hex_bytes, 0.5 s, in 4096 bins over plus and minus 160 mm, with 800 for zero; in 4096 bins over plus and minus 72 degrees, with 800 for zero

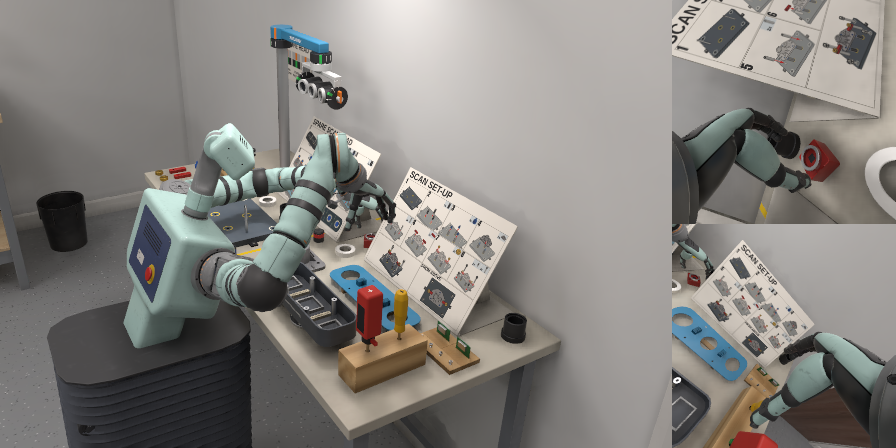R 76 615 1215, 0 100 0, 87 0 50, 81, tips 13 -10 103, 18 89 104, 3 90 105. L 117 875 1710, 14 98 16, -99 12 11, 60, tips 13 -3 104, 17 -76 106, 3 -76 105. Base. Camera 1746, 1 46 89, 100 -1 0

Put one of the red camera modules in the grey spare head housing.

8008008008008008000008008008008008008008008008008458278D980080080040C800800800800800800800800800800800800
